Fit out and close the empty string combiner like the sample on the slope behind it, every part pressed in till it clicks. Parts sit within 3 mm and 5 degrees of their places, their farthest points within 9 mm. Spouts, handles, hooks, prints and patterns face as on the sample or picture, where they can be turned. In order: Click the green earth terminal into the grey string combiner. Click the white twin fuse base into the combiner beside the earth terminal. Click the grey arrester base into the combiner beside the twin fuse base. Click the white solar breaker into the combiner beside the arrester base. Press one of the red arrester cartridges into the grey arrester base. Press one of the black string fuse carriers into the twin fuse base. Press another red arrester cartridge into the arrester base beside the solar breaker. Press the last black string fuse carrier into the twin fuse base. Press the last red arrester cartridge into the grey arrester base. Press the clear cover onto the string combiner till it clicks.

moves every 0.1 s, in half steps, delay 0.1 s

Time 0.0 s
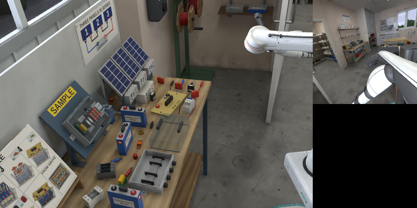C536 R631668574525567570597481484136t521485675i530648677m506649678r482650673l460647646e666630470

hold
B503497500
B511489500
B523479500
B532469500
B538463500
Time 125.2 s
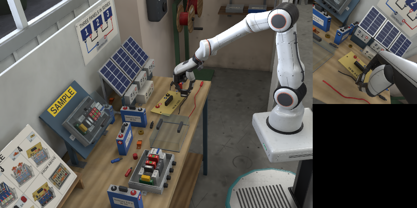C536 R515749623502600500406501534019t521538677i522593678m509564589r486560580l469559572e619629566

R464486398
R464486398
R462486399
R461486397
R464486398
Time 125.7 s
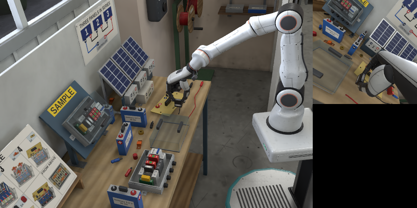C536 R507746598502600501406501534019t521538677i522593678m509564589r486560580l469559572e622629560

R464486398
R464488398
R463488396
R465488400
R463488401
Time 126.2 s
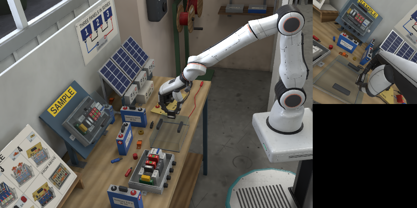C536 R496742568502600501406501534019t521538677i522593678m509564589r486560580l469559572e619629556

R465488400
R464486398498498501500
R465486400
R465488400
R465488402
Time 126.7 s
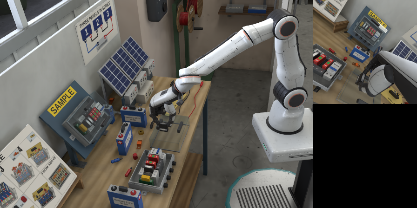C536 R486739540502600501406501534019t521538677i522593678m509564589r486560580l469559572e610631551

R465486400
R465486402
R465486400
R465486400
R465486400
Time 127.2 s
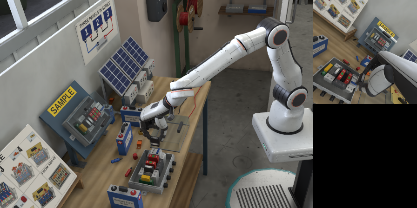C536 R476736512502600501406502534019t521538677i522593678m509564589r486560580l469559572e598636541

R465488402
R468496409498498501500
R472508419
R482526449
R494538481
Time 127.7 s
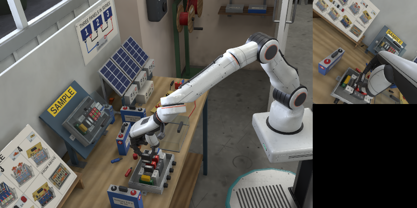C536 R468738489503600502406502533019t521538677i522593678m509564589r486560580l469559572e587645530

R500530500
R501516504
R501506504
R503504503498500501500
R503502503
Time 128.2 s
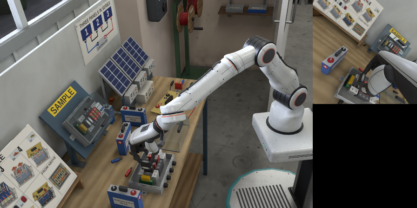C536 R467743489502600500406502533019t521538677i522593678m509564589r486560580l469559572e586646530

hold
R501496502
hold
hold
hold
R502498506
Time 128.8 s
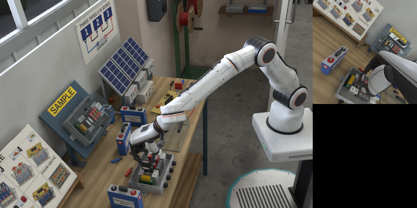C536 R467744489502600500406502533019t521538677i522593678m509564589r486560580l469559572e586646530

hold
hold
R503496503
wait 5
R504500500501500502500
R506504498
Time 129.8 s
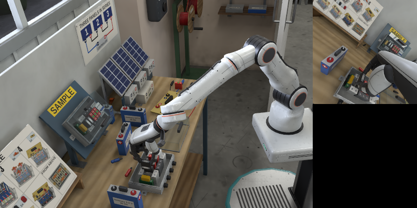C536 R467743489502600500406501533019t521538677i522593678m509564589r486560580l469559572e587645530

R504516499503502501500
R503528501
R501530502500500500500
R501522504
R501516504
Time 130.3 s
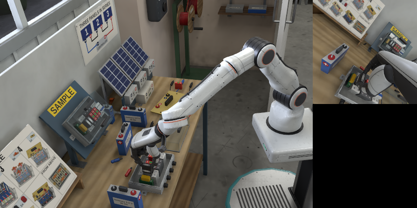C536 R468750489501600501406501533019t521538677i522593678m509564589r486560580l469559572e585647529

R503514501
R503516501
R501516502
R501518504
R503522503
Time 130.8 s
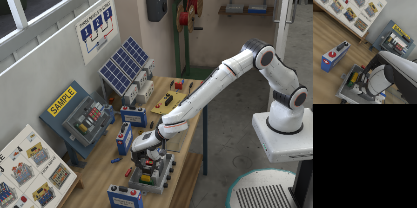C536 R468754489501600501406500533019t521539676i522593678m509564589r486560580l469559572e584648528

R503520503
R503524501
R503530503500500500500t504528492r499501499
R503532503
R503526503
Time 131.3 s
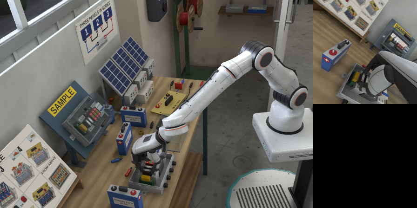C536 R468757489500600501406500533019t520538676i521593678m509564589r486561580l469559572e583649528

hold
R503514501
R503504501
R503502501
hold
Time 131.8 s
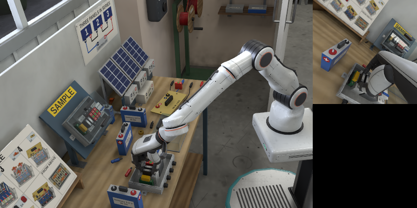C536 R468757489500600501406500533019t521538677i522593678m509564589r485561579l469559572e583649528

hold
R503498501
R503496501
R503494501
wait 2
R503496501t501514497i502486497
R503498501t500499500i500499500
R503496501i500501500
R503490501t500499500i500501500
R503474501t500498500i500501500
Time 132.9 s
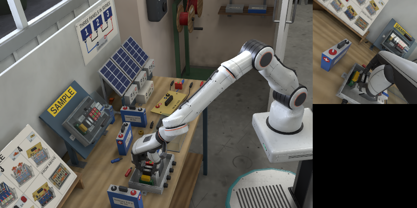C536 R468757489501600501406500533022t521536677i521596678m509564589r485561579l469559572e584648528

R504456509t500497500i500501500
R510446535t500492500i500508500m500498506r500498505l501498504
R517450564t501488500i500514500m500497510
R524468587t501486500i500516500m500497511r501496506l501497508
R526490599m499500509r500499507l500499505
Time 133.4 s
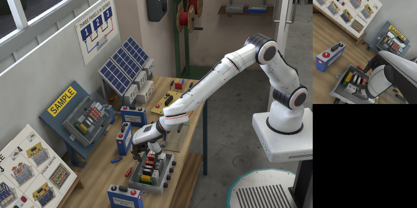C536 R470745498500600501406500533036t521526677i521607678m509562597r486559584l469557576e591641535

R526500604m499501506r500499506l500500505
R525502602m500501504r500500506l501500502
R528502603r500500503l501500502
R528500603r500500503l501500502
R527500601m500500501
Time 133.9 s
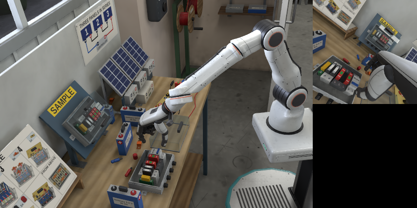C536 R477746526500600500406500533047t521519677i521614678m509562605r486557592l469556582e600635546

R525500602l501499502
R526500604
R527500601
R528500603502502499500
R528500603
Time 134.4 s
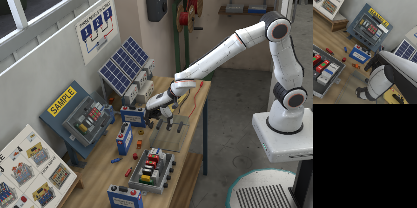C536 R483746553500600500406500533047t521519677i521614678m509562605r486557594l470555585e607632554

R528500603
R528500603
R526500604500502500500
R525500602
R528500603
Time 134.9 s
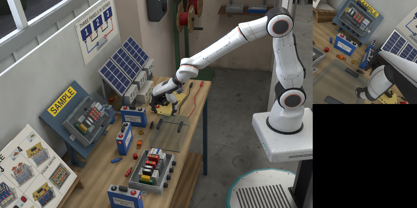C536 R490747581500600499406501534047t521519677i521614678m509562606r486557594l470555585e611631560

R527500601502500499500
R528500603
R525500602
R527502601
R528502603
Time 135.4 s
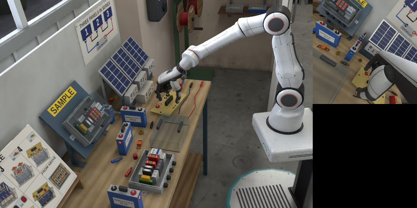C536 R496747609501600499406501534047t521519677i521614678m509562606r486557594l470555585e611631567

R529500605
R528500603
R527502601501502497500
R526502599
R527500601
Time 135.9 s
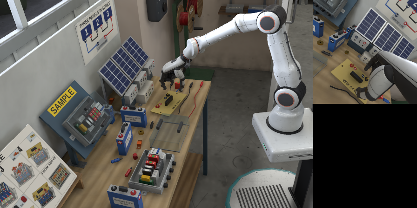C536 R503748637501600499406502535047t521519677i521614678m509562606r486557594l470555585e607634577

R529500600
R528500603
R526502599
R525512591
R521524575
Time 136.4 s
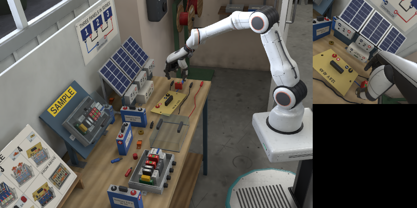C536 R509749664502600499406502535047t521519677i521614678m509562606r486557594l470555585e604640590

R513534549
R505538517
R502530499
R500516496
R501506497
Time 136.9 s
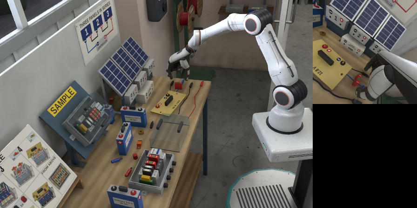C536 R512757673502600499406502535047t521519677i521614678m509562606r486557594l470555585e601644596

R501504497
R501502497
hold
hold
hold
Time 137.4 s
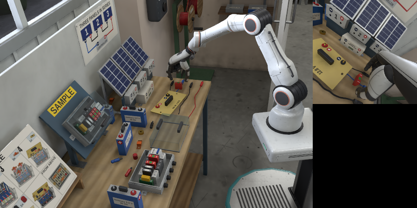C536 R512759673501600499406502535047t521519677i521614678m509562606r486557594l470555585e601644596

hold
hold
R500498496
R502498493
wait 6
R500504500t500505500i500495500
R500510500
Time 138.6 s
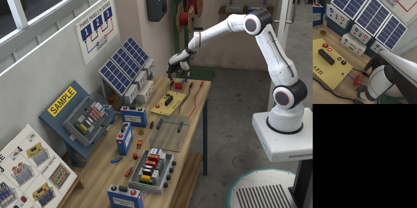C536 R512759673501600499406502535047t521519677i521614678m509562606r486557594l470555585e601644596

R500516500t500505500i500495500
R499518498t500504500i500494500
R499518498t500504500i500494500
R499514498t500504500i500494500
R502508499t500505500i500494500
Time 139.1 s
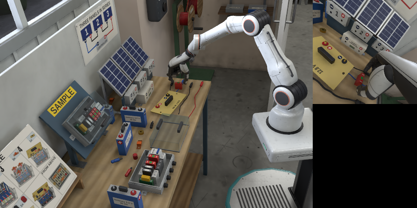C536 R511764673502600499406502535035t522526677i522604678m509562605r486557594l470555585e600646597

R502504499t500505500i500494500
Rt500505500i500493500
Rt500505500i500493500
Rt500505500i500493500
R501498497t500501500i500497500
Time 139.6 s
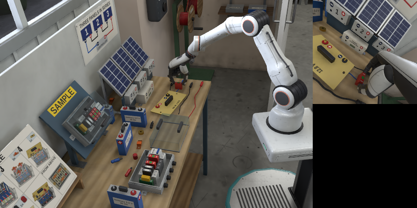C536 R511765673502600499406502535024t521533677i522596679m509562605r486557594l470555585e599646598

Rt501510498i501489497m500500498r500500498l500501498
Rt502521495i503479494m500499495r500500496l501500496
Rt502529492i504472490r500500496l501501496
Ri504473491m500500495r500500496l501501496
R501494497t502529492i504472491m500500495r500500496l501501496
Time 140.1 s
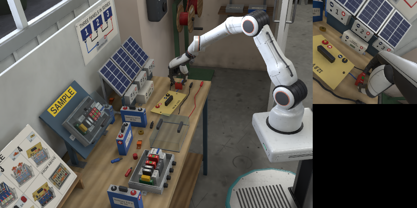C536 R511765673502600499406502535021t522535677i522593678m509561600r486557590l470556580e599646598

R501474497r500500496
R502452493m500500496r500501496l500501497
R497430475m500500496r500501496l500501497
R491422450
R484440420m500500496r499501496l500501497
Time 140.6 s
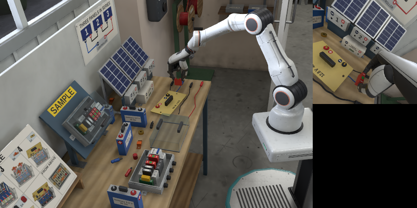C536 R510752668501600499406501535021t521535677i522593678m509562593r486558583l470558575e603641591

R478468401
R474486392m500501497r499502498
R475488394500498500500
R477488393m500502498r500502499l500501499
R477488393
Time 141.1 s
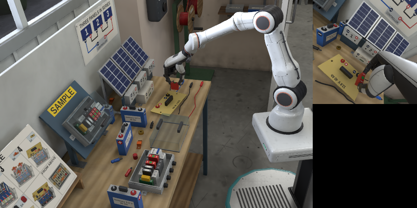C536 R503746640501600500406501535022t521535677i522593678m509563589r486559581l469559573e608634576

R476488391r500502499
R477488393
R476488391
R475488394
R474488392
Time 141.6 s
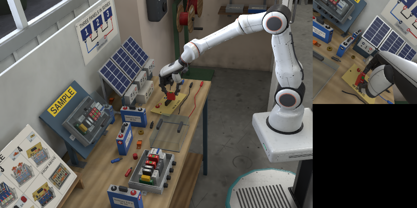C536 R497744611501600501406501535022t521535677i522593678m509564589r486561580l469560572e613631565

R474488392
R475488394
R476488396497498499500
R476488391
R477488393
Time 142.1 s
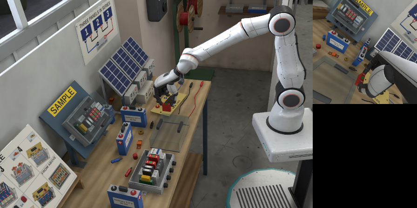C536 R490741581502600501406502534022t521535677i522593678m509564589r486561580l469560572e614630559

R477488393
R476488396
R476488396
R477488393
R477490393498498501500
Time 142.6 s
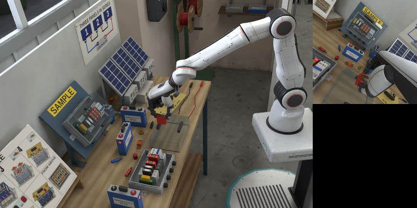C536 R484738552502600501406502534022t521535677i522593678m509564589r486561580l469560572e610631553

R478488395
R478488397
R476488396
R475488394
R477490397
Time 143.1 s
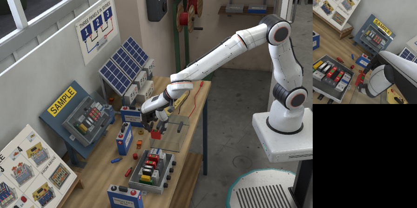C536 R477735523502600501406502533022t521535677i522593678m509564589r486561580l469560572e602634545

R479498403
R483510414
R489528444
R496538480
R502532499
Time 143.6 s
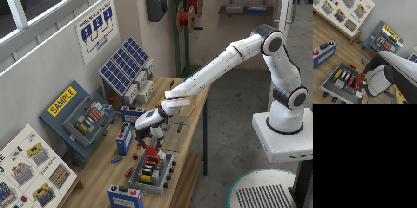C536 R473741504503600501406502533022t521535677i522593678m509564589r486561580l469560572e593639537

R501516504
R501506504
R501504504
hold
hold
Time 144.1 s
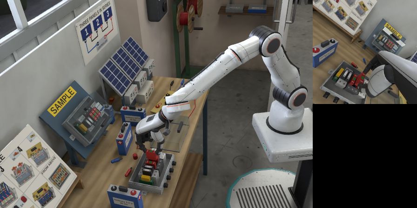C536 R473744504502600501406502533022t521535677i522593678m509564589r486561580l469560572e593640537

hold
R503498501
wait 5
R501498504
R502498506
R502498506t504529492
hold
hold
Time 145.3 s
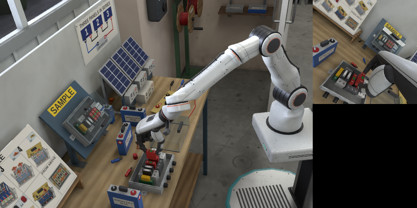C536 R473744505502600501406502533022t522535677i522593678m509564589r486561580l469560572e593640537

hold
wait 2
R501498504501498502500
R501502504
R501516504
R501528504
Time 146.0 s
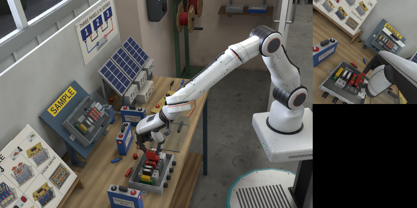C536 R473745505501600501405501532022t522535677i522593678m509564589r486561580l469560572e593640537

R501528504
R503520501
R503516501
R503516501
R501516502
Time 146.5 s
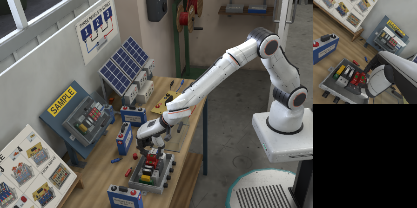C536 R473752505501600501405501532022t522535677i522593678m509564589r486561580l469560572e590641536

R501516502
R501518502t502529492
R501520504
R503520503
R501526504
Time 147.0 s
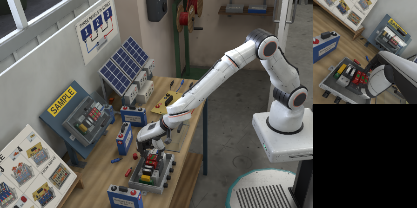C536 R473755505501600501405501532022t522535677i522593678m509564589r486561580l469560572e589642536

R501530502
R501530502
R503528503
hold
R503516503
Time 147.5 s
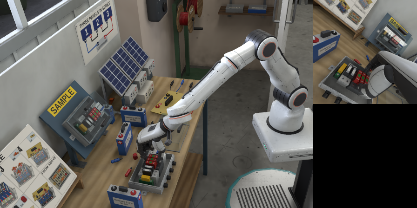C536 R472757505501600500405500532022t521534676i522593678m509564589r486561580l469560572e588643536

R503504503
R503504503
R503504501
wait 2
R503498501
R503494503
hold
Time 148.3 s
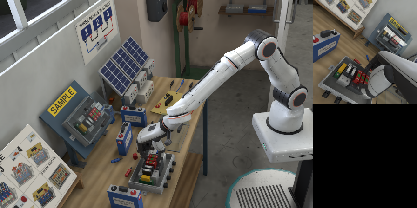C536 R472757505501600501405501532023t522534677i522593678m509564589r486561580l469560572e589643536

R503494501
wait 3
R503492501
hold
hold
R503494501t501515497i502485496
Rt500499500i500499500
Ri500501500
R501488504t500499500i500501500
R501478504t500498500i500501500
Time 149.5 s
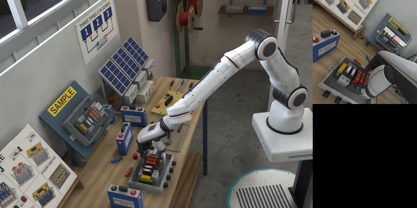C536 R473756505501600501405501532026t521533677i522596679m509564589r486561580l469560572e589642536

R503468503t500498500i500502500
R503454503t500493500i500510500m500498506r500497504l501498504
R503442503t500489500i500514500m500497510r500496505l500498504
R503446503t500492500m500497511r500498509l501497508
R503460501t500497500m499500509r500500506l500499505
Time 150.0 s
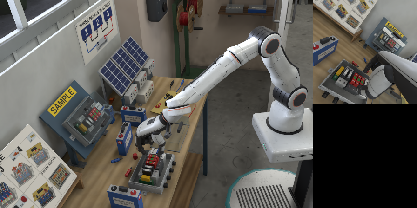C536 R473744505501600501405500532039t521524677i522607679m509561596r486558584l469558576e593639538

R501480502m499501506r500500504l500500504
Rm500501504r500500503l500500502
Rr500500503l501500502
Rr500500503l501500502
Rm500500501r500500502l501500502
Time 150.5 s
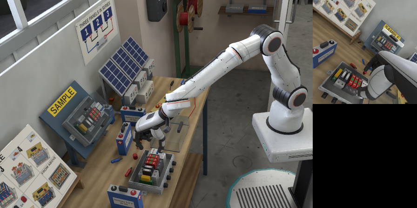C536 R472741505501600501405501532042t521523677i522610679m509562605r486558592l469557582e594639538

Rt500496501i501506501m499500507
Rt500484502i504519502m498507532l500499501
Rt500472501i507526501m498537561r500500501l500499501
Rt500469498i508530497m500572562r500499501
Rt500478496i508520496m502576537
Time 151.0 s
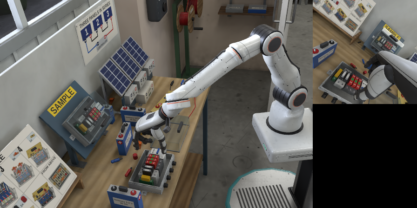C536 R473741505501600501405501532101t521495678i528638680m507597668r486557594l469556584e594639538

Rm502547509
Rm501522500
hold
hold
hold
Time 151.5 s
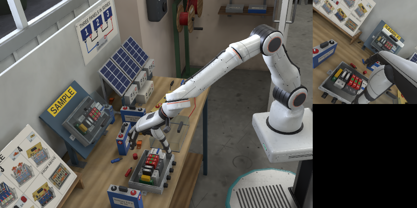C536 R472741505501600501405501532136t521484675i534649677m509649678r486557594l469555584e594639538

R507486512500500504500t500505502i500494502m500497500
R515476526498500512500m500495500
R525478552497500520500i500496501
R535490572496500527500t500504501m500501500
R541500583496500527500t500511502i500496501m500498500r500501497l501500498
